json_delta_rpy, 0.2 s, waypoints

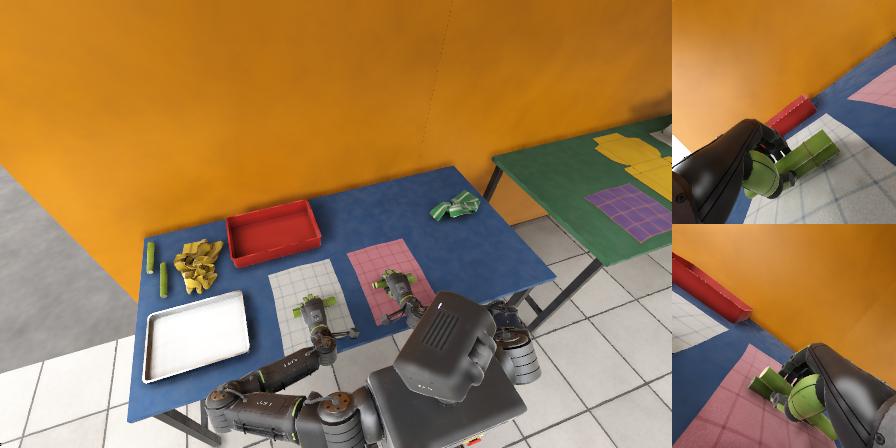R 463 -99 853, 58 1 -82, 82 -1 58, 20, tips 18 31 124, 20 66 126, 4 65 125, -12 64 122, -28 62 109. L 453 179 855, 57 -1 -82, -82 0 -57, 21, tips 15 -28 124, 21 -64 126, 4 -64 125, -12 -63 121, -28 -62 109. Base. Camera -93 261 1909, 64 -19 -74, -31 -95 -2

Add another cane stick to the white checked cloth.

{"right": {"position": {"x": -1.3, "y": 0.3, "z": -6.2}, "rotation": {"roll": -1.6, "pitch": 1.0, "yaw": 2.0}, "grip": 0.06, "thumb": {"thumb_x": 0.2, "thumb_y": 31.0, "thumb_z": -13.0}, "index": {"index_x": -0.6, "index_y": -20.1, "index_z": -7.2}, "middle": {"middle_x": 0.5, "middle_y": -9.6, "middle_z": -3.9}, "ring": {"ring_x": 0.7, "ring_y": -3.6, "ring_z": -1.0}, "little": {"little_x": 0.1, "little_y": 0.0, "little_z": 0.0}}, "left": {"position": {"x": -1.2, "y": 0.4, "z": -5.3}, "rotation": {"roll": 0.4, "pitch": 0.6, "yaw": -0.5}, "grip": 0.07, "thumb": {"thumb_x": 1.0, "thumb_y": -21.0, "thumb_z": -6.0}, "index": {"index_x": -0.6, "index_y": 12.7, "index_z": -4.0}, "middle": {"middle_x": 0.2, "middle_y": 4.4, "middle_z": -1.4}, "ring": {"ring_x": 0.4, "ring_y": 4.7, "ring_z": -1.3}, "little": {"little_x": 0.1, "little_y": 0.0, "little_z": 0.0}}, "base": {"forward": 0.1, "left": 0.1, "turn_left": 0.0}}
